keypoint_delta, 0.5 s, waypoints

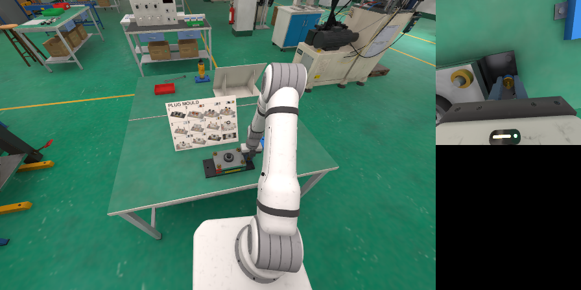R 182 770 546, 0 100 0, 99 0 11, 24. Base. Camera 1601, 0 76 65, 100 0 0

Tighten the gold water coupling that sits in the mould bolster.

R500500501485501496514501503 B500500500
